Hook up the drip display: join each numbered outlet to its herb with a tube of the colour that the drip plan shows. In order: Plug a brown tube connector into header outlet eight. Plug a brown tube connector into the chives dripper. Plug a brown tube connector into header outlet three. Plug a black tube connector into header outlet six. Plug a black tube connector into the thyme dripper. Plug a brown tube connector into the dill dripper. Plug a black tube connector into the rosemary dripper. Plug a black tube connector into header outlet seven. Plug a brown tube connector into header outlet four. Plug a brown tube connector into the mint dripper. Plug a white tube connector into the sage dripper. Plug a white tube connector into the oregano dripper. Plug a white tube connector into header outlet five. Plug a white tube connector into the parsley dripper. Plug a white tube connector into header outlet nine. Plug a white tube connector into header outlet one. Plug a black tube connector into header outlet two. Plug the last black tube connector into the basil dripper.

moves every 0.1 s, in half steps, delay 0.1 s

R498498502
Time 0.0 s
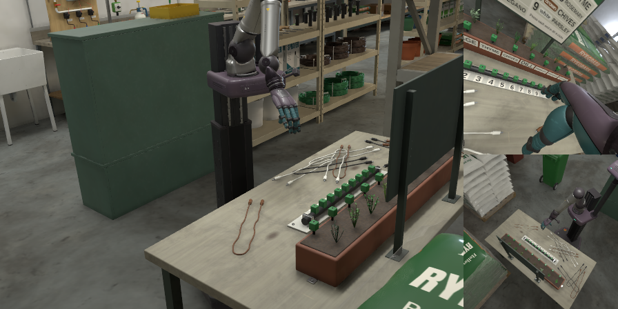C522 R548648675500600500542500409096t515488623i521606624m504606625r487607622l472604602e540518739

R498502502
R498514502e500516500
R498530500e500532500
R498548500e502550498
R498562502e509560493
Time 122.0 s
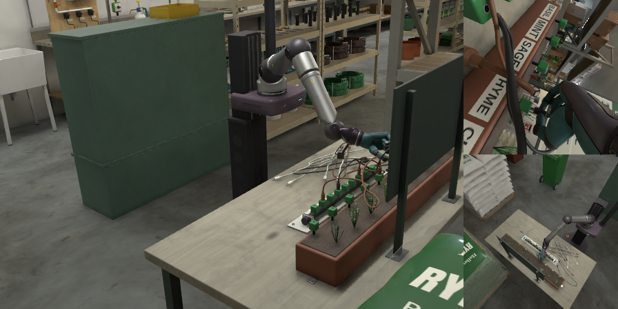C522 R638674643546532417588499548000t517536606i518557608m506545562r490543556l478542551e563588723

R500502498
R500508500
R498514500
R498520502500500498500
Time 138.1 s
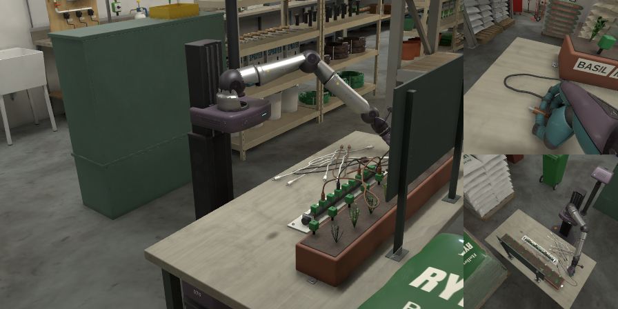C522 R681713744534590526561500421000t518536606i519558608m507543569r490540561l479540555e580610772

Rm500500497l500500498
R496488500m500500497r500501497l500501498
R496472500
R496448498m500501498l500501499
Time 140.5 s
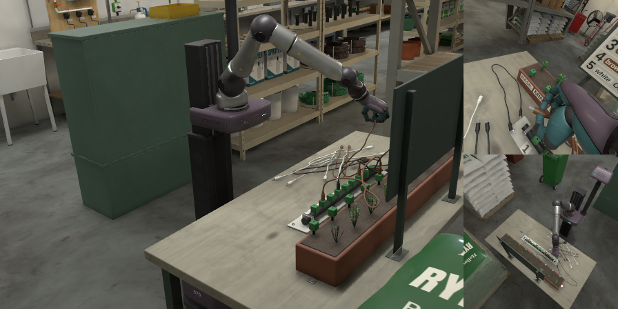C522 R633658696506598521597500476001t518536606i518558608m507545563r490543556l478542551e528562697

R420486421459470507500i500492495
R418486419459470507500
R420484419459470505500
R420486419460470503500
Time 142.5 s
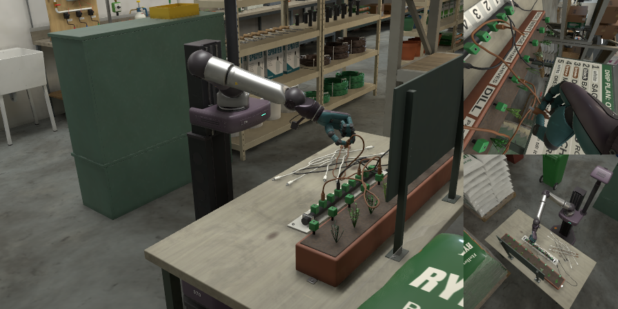C522 R596650617539554426587505549001t518535606i521557608m507545563r490543556l478542551e475594671

R549562440477498488500t502516491i501484489
R531572466485500491500t502517490i502483488
R515572487
R506562497t502515491i503485490
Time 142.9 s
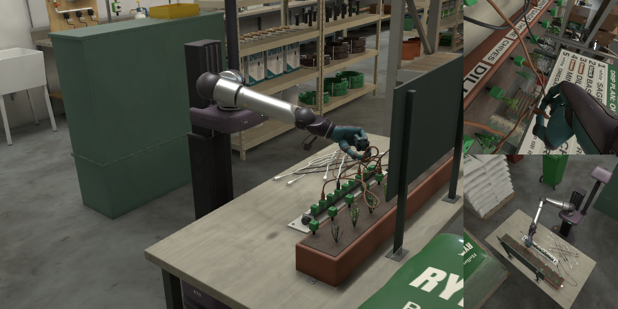C522 R603657607543542420586506550001t518535606i519557608m507545563r490543556l478542551e480606666

R502552500t502513493i502488493m500500499
R500542502t501508496i501492496l500500499
R500534502
R500524502
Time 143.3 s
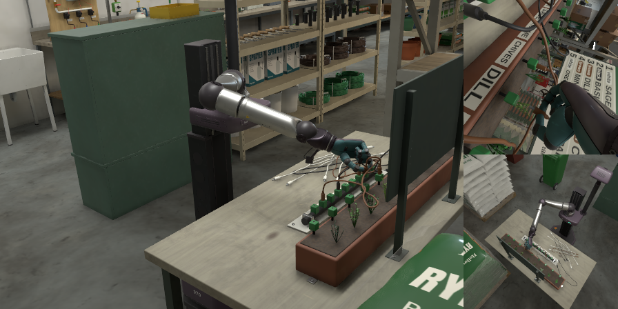C522 R604667606544540420587505550001t518535606i518557608m507545562r490543556l478542551e481614665

hold
hold
hold
hold
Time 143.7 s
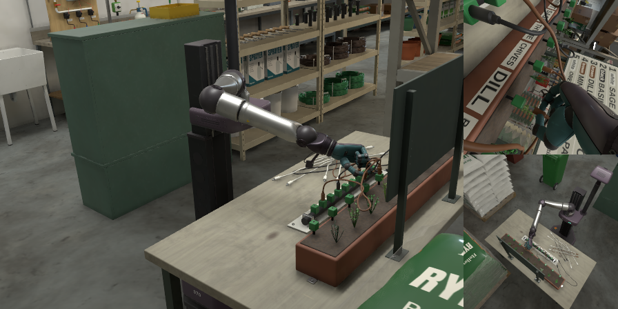C522 R604670606544540420587505550001t518535606i519557608m507545562r490543556l478542550e481616665

hold
hold
R500500504
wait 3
R500500504491500493500
R500504504481498488500
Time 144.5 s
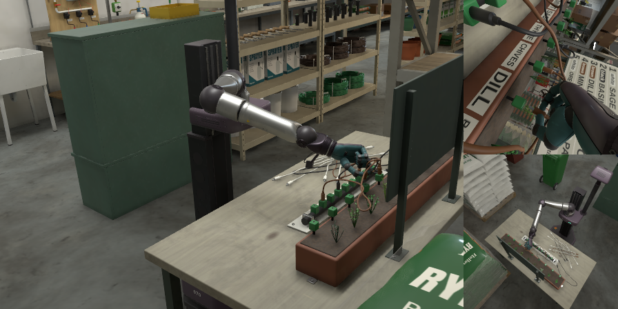C522 R604670607544540420587505550001t518535606i519557608m507545562r490543556l478542550e481616665

R500508504475498482500
R502510502473496482500
R502510502479498486500e482570504
R500508502e492548503
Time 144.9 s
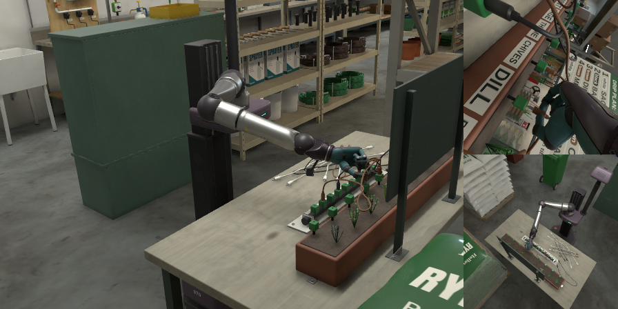C522 R605672607548524416586504550001t518535606i519557608m507545562r490543556l478542550e478628665

R500506502e498520502
R500508504e498516502
R500510502e502514500
R500510502e504516500
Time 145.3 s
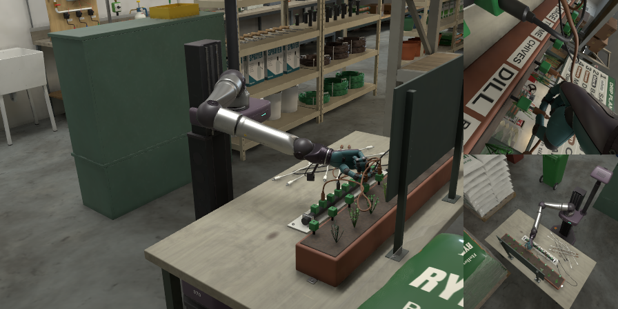C522 R605673607548522415586504550001t518535606i519557608m507545562r490543556l478542550e477630665

Re502510500
Rt501511495i502490494m500500501l501500501e502508500
Rt501512494i502488493e502506500
Rt502514492i503486491e502506500
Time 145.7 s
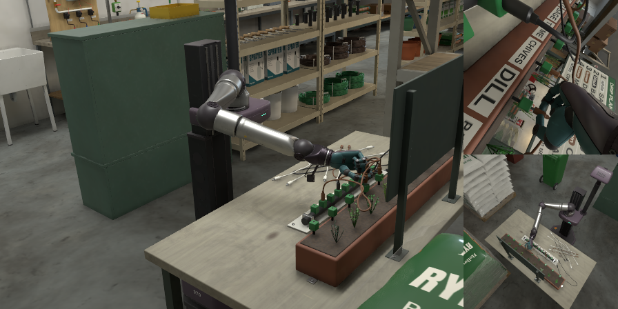C522 R605673606548521415586504550001t517535606i519557608m507545562r490543556l478542550e477632665

Rt502516491i502485490e500500500
Rt503517490i504483489e500502500
Rt503518489i504482488e500500500
Re500500500
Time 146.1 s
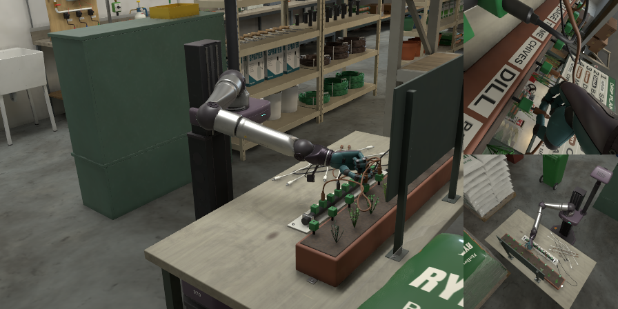C522 R605673607548521415586504550001t517536606i519557608m507545563r490543556l478542551e477632665

Re502504500
Re502504500
Re502504500
Re500500500
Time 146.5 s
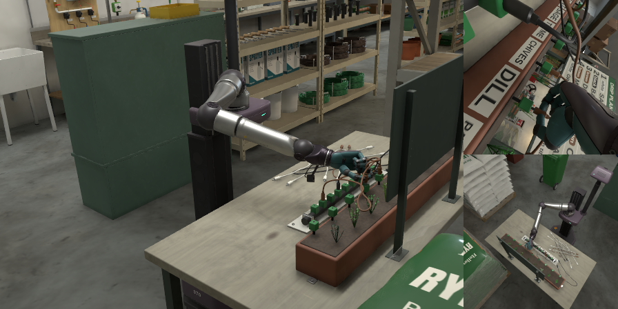C522 R605673606548522415586504550001t517536606i518557608m507545563r490543556l478542551e477632665

Re500500500
Re500500500
Re500500500
Re500500500
Re500500500
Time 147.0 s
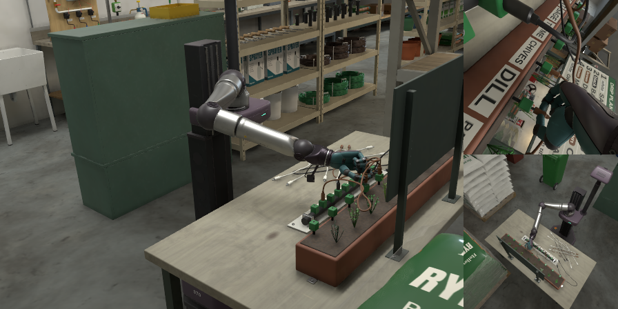C522 R605673606548522415586504550001t517536606i518557608m507545563r490543556l478542551e477632665

Re502504500
Re502506500
Re502506500
Re500500500
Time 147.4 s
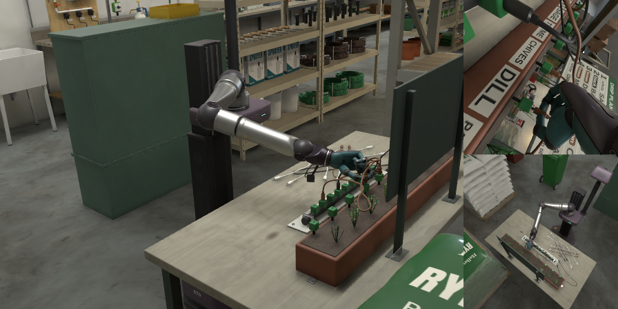C522 R605673606548522415586504550001t517536606i518557608m507545563r490543556l478542551e477632665

Re500500500
Re500498500
Re502504500
Re502504500
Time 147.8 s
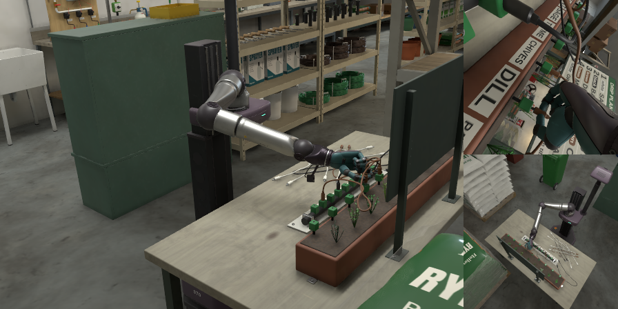C522 R605673606548522415586504550001t517536606i518557608m507545563r490543556l478542551e477632665

Re502504500
Re500500500
Re500502500
R500506502e502510500
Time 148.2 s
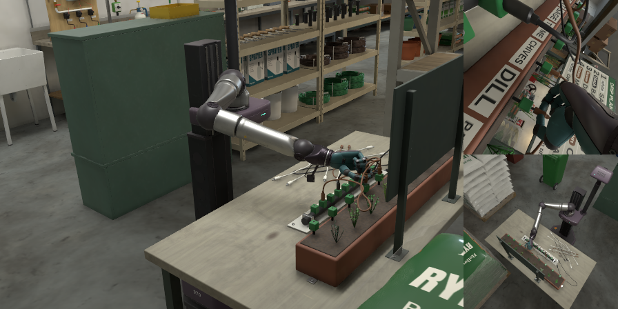C522 R605673606548522415586504550001t517536606i518557608m507545563r490543556l478542551e477632665

R500512502e500520502
R500518502502500498500e498528504
R498522502e496536506
R498522502
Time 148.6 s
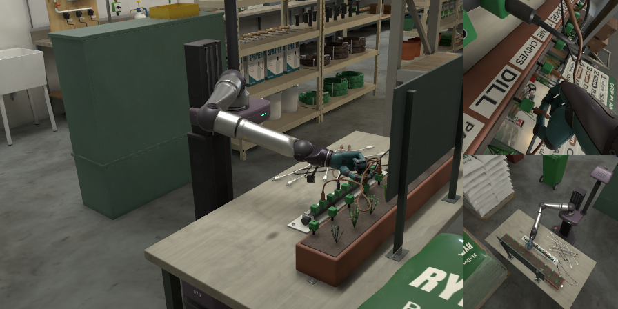C522 R605674606548521415586504550001t517536606i518557608m507545563r490543556l478542551e477634666

R498520504
R498518504e498506502
R498518504502500500500e500498500
R498518504t506517490e504496498
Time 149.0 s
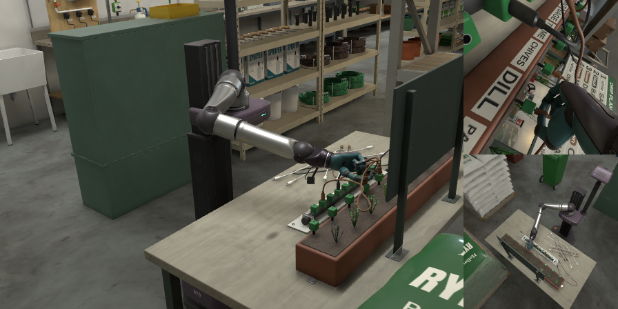C522 R605675607549521415586503550000t515536606i518557608m507545563r490543556l478542551e477636666

R498514506e502488498
Re502486498
hold
hold
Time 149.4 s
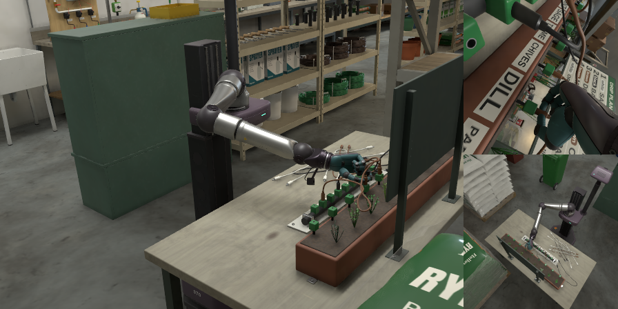C522 R605676607549521415586502550000t515536606i518557608m507545563r490543556l478542551e477635666

hold
R498506506e502490498
R498502506t505514493i503486491e502484498
R498500506t502505498i501495497e502484498
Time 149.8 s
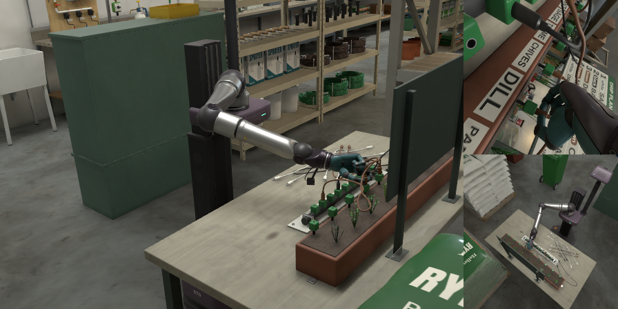C522 R605676607549521415587502550000t516536606i518557608m507545563r490543556l478542551e478633665

Rt500499500i500501500e502488498
Rt499496501i499503500
Rt499495501i499505500
R500498502t501494500i499507499m500499505r500498504l500499504
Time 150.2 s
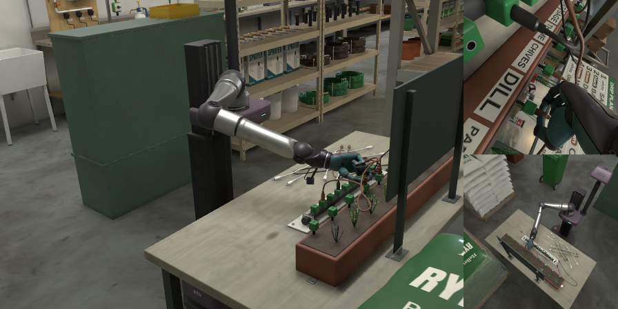C522 R604676607549522415586502550004t515533607i518559609m507545563r490543556l478542551e478631665

Rt502497499i500504499m500498507r500499503l500499503
Rm500498507r500498507l501498506
R500498504m499500506r500499504l500500503
R495496512m499500504r500500504l500500503
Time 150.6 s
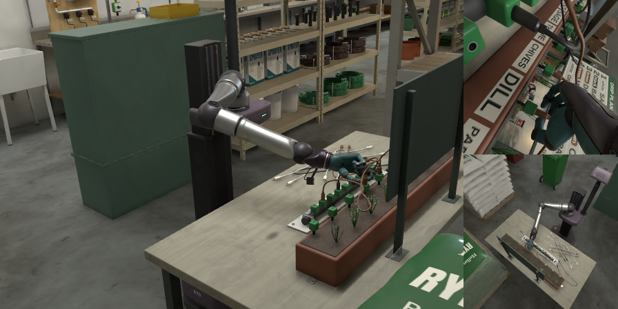C522 R604676607549522415586502550009t517529606i518564608m507543569r490542560l478540554e478631665

R488496523m500500503r500500502l500500502e486488503
R479492534r500500502e482472502
R472486544r500500502e478454502
R470466550r500500502l500500501
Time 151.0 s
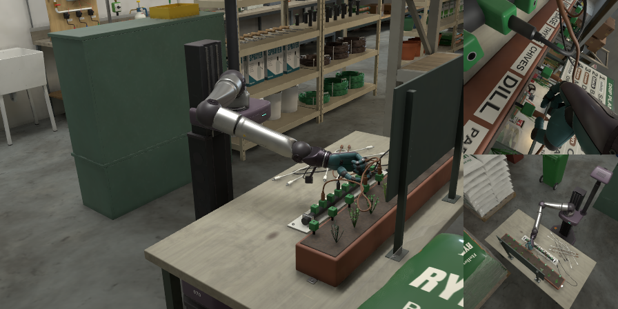C522 R603676610549522416586502550009t517530606i518564608m506543574r490541564l478540558e476629665

R470442550r500499501
R474426546r500499501
R479422536500500500500l501499501
R486442525
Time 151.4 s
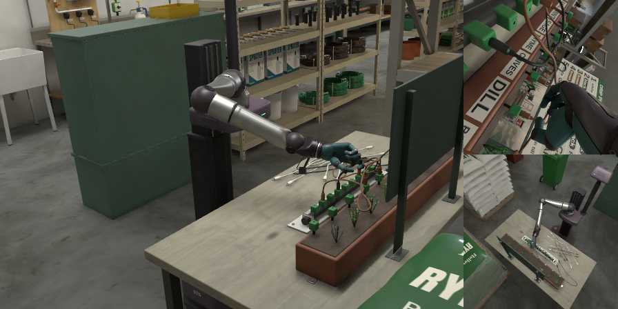C522 R598667618549522415586502550009t517530606i518564608m507543574r490540566l478540559e472610667

hold
hold
hold
hold
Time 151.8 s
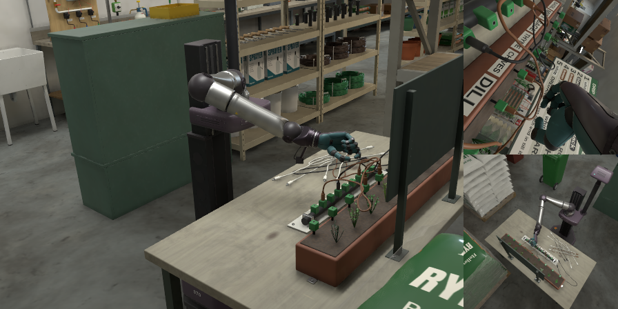C522 R597661620549522415586502550009t517530606i518564608m507543574r490540566l479539560e472606668

R487498511t500501500i500498500
R474498524t500504499i500496498m500500499r500501498l500500498
R455498540t500502500i500498500m500501500r500500499l500500499
R441498553t501504499i501496499m500500498r500500498l500501498e450478524
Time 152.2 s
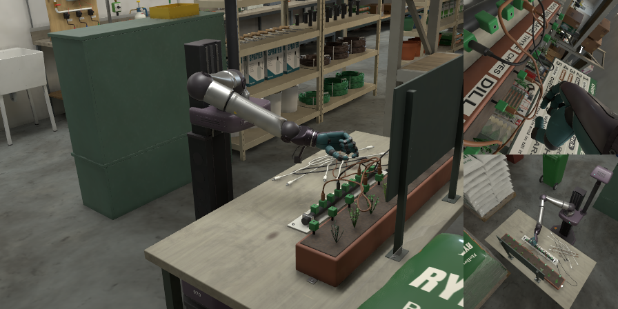C522 R595661622549522415586502550006t517532606i518562607m507543573r490540565l479539559e470605669

R424498568t500499500i500500501m500500501r500500501l500500501
R413498579t500499501i500501501
R409498581
R417498575e426480546
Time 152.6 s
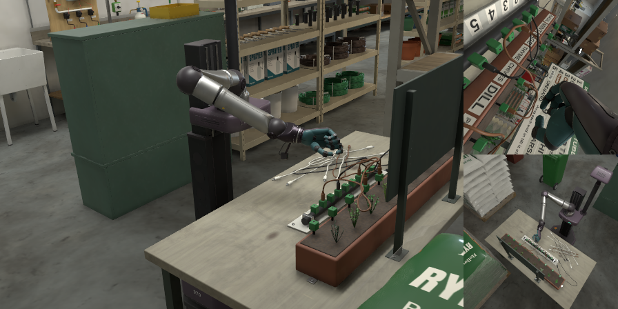C522 R581661635549522415586502550006t517532606i518562608m507543574r490540566l479539559e458599676

R443500554e449492532
Re470500518
hold
hold
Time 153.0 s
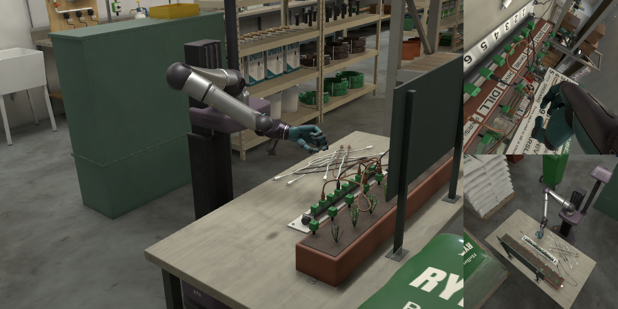C522 R574661641549522415586502550006t517531607i518562608m507543574r490540566l479539559e452598680

R500498502
hold
B500496500
B499485500
B499469500
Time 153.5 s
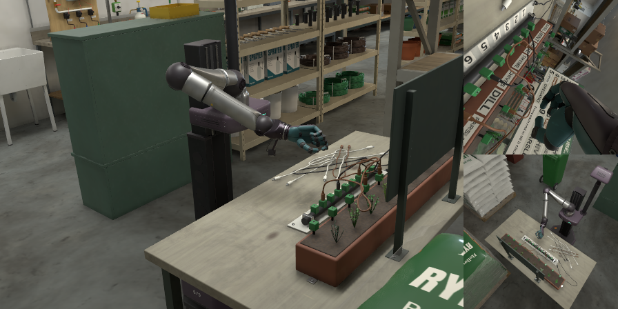C522 R573661641549522415586502550006t517531607i518562608m507543574r490540566l479539559e451598680

B499454500
B498447501
B498448501
B498456500
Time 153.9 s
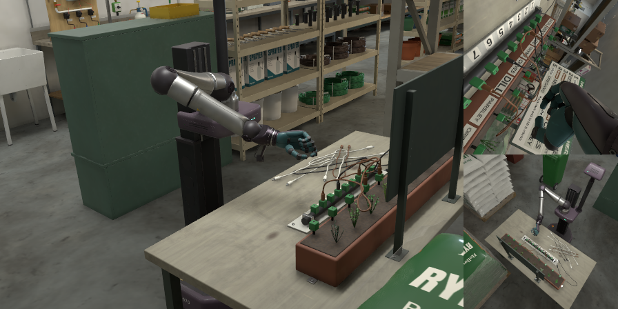C522 R558661624549522416586502550006t517531607i518562608m507543574r490540566l479539559e436598664

B499469500
B500486500
hold
hold
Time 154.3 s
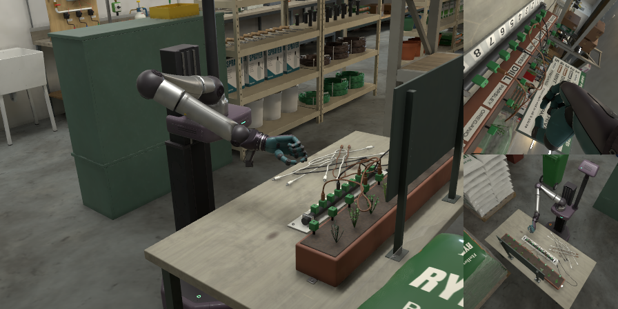C522 R552661618549522416586502551006t517531607i518562608m507543574r490540566l479539559e430598657

hold
hold
hold
hold
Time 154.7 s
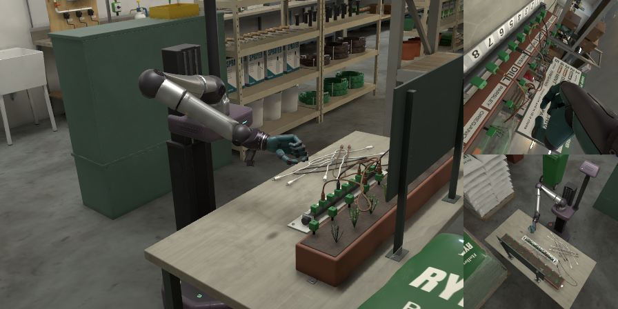C522 R553661619549522416586502550006t517531607i518562608m507543574r490540566l479539559e431598658

hold
R514498525504500502500
R530498549509500507500
R543498568521500516500
R546498572530502523500
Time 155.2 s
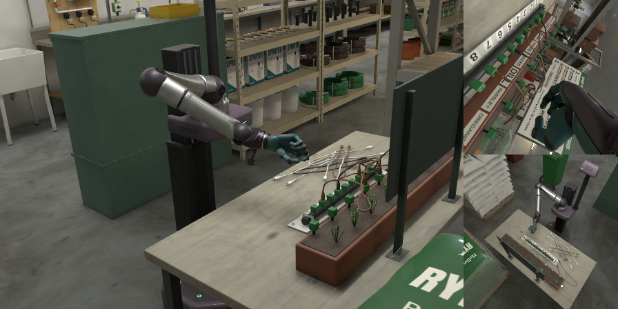C522 R555661621549524416586502551006t517531607i518562608m507543574r490540566l479539559e434595657

R543496566538504527500
R539496561540506527500
R534498553540508527500
R532500551540510527500
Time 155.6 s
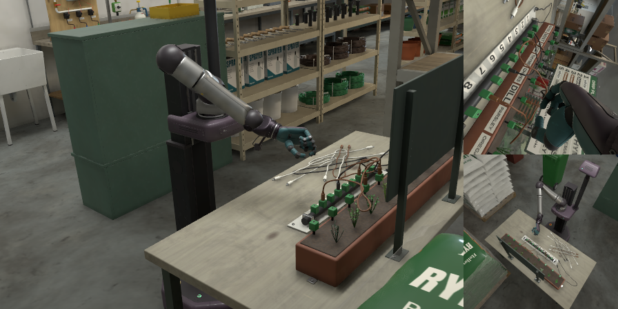C522 R562662633542548423587504550006t517531607i518562608m507543574r490540566l479539559e454572661

R530500547540514527500
R530498547538518527500
R528500546538520527500
R528500546536522525500
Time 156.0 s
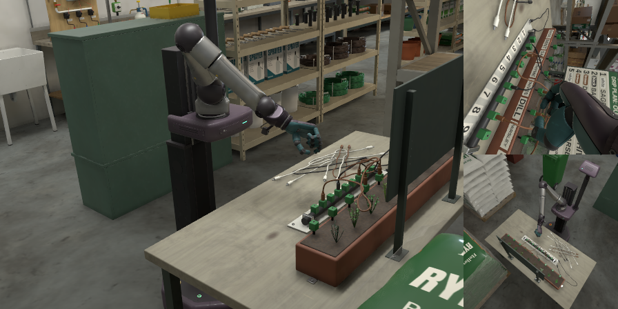C522 R566663640529568432589507545006t517531607i518562608m507543574r490540566l479539559e467561668

R528500546536524525500
R528500544534526523500
R530500545534528523500
R530502545534528521500
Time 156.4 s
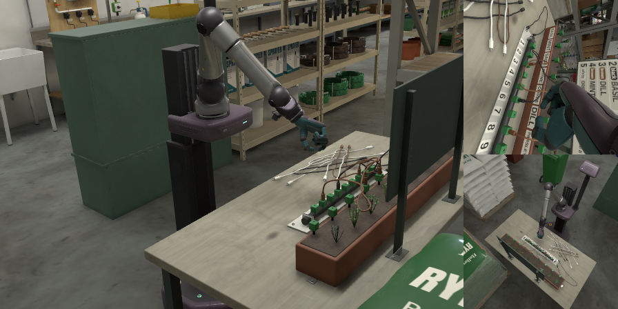C522 R571665648510583445593511535006t517531607i518562608m507543574r490540566l479539559e484551681

R530502545534530521500
R528504544535530519500
R528506546535530519500
R528508546535532517500
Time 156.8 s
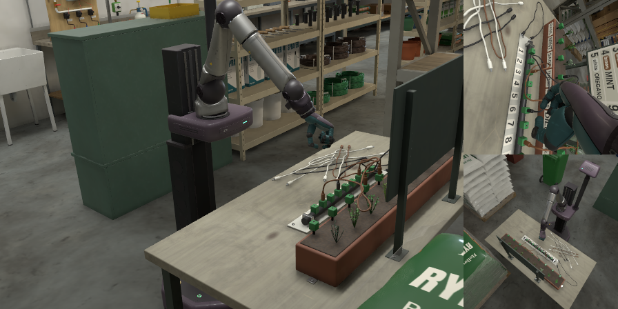C522 R575666655493592463596517522006t517531607i518562608m507543574r490540566l479539559e500548693

R528510546533532517500
R528512546533534515500
R530512547533534513500e553518518
R530512549533534511500e547518514
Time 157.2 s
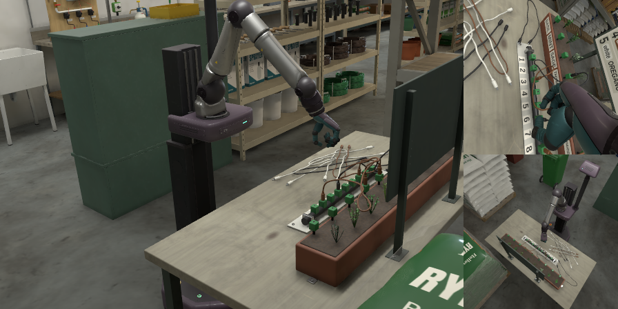C522 R580668664479596484597523509006t517531607i518562608m507543574r490540566l479539559e510549698

R530514551533534509500
R530512551534536507500
R530514551532538505500
R530512551532538503500
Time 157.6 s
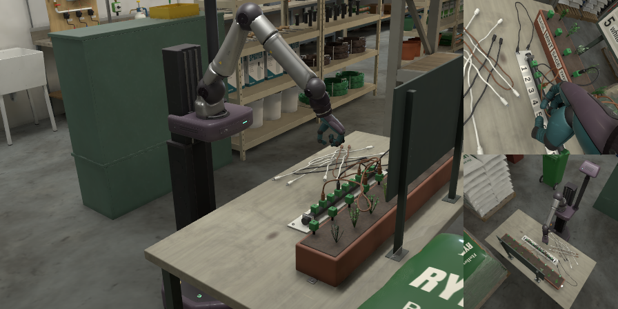C522 R585670673473596507596528494006t517531607i518562608m507543574r490540566l479539559e517552700

R530514551530540498500
R530514553530540496500
R530514553529540494500
R530514555529540492500
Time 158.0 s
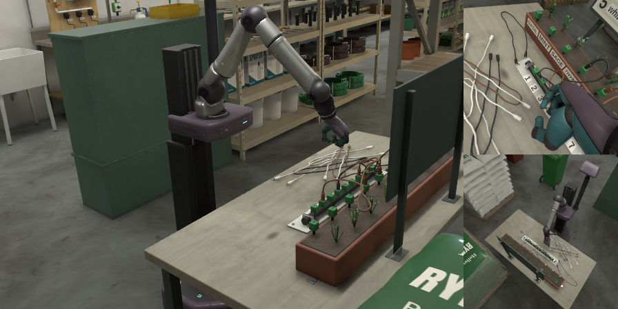C522 R591673683478592532592531476006t517531607i518562608m507543574r490540566l479539559e521555699

R532512555525540490500
R531514557523542488500
R537516563517544485500
R540518572509546485500
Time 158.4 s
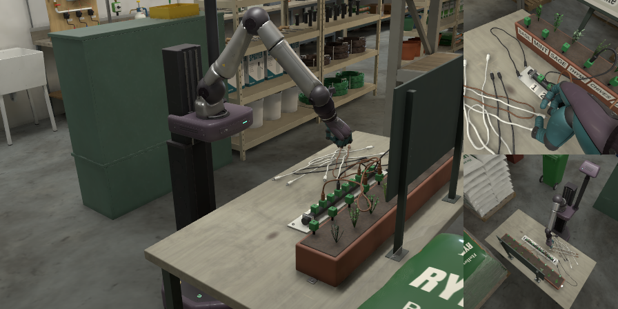C522 R597675691489588547587530462006t517531607i518562608m507543574r490540566l479539559e522556698

R544518578497546486500
R545520582489546489500
R547520584483544489500
R547520584481544488500
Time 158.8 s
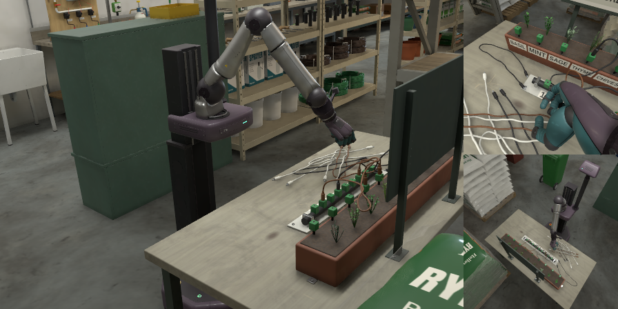C522 R605678703508587548577525442006t517531607i518562608m507543574r490540566l479539559e525556702

R547522582479544486500
R545526582479544486500e551532657
R548540580479544484500e554550643
R546554580481542484500
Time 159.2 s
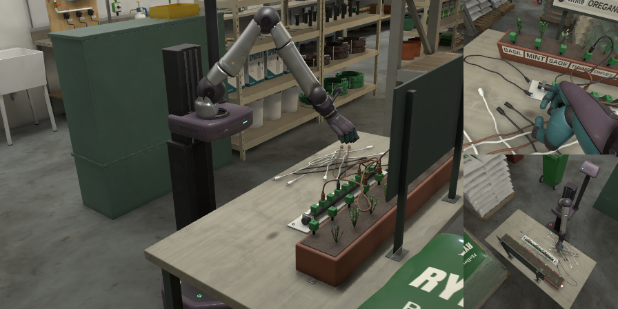C522 R614682716525590535561513422006t517531607i518562608m507543574r490540566l479539559e534559724

R542570574485534487500
R537578565489524491500
R530576555
R522564544
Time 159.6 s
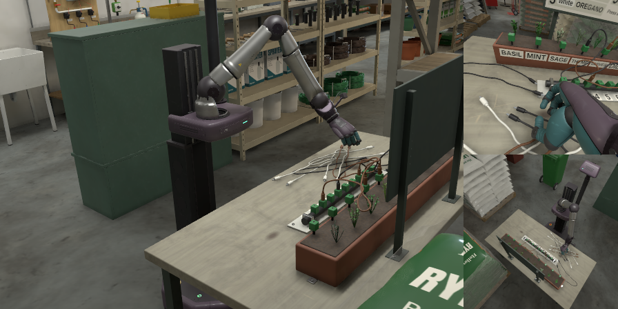C522 R623694729537591519544501410006t517531607i518562608m507543574r490540566l479539559e545573742

R514542529
hold
hold
hold
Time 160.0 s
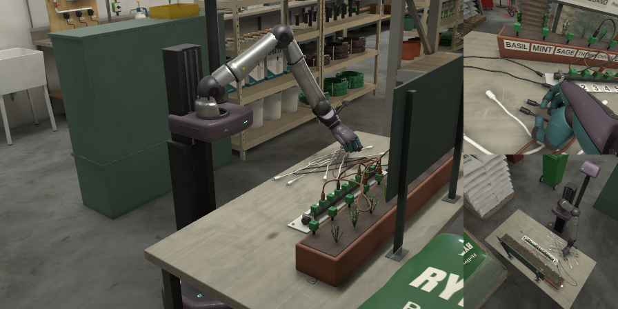C522 R625701734538591518543500410006t517531607i518562608m507543574r490540566l479539559e548578744

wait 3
R496498498
hold
hold
R498498498
hold
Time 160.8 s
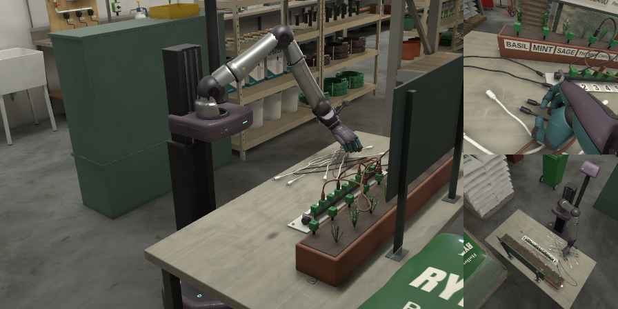C522 R625701733538591518543500410006t517531607i518562608m507543574r490540566l479539559e548578744

hold
R496504502500502498500t499489501i498512499
R494512505500506498500t498483503i497518502
R491516509
R491516509500506500500t499491501
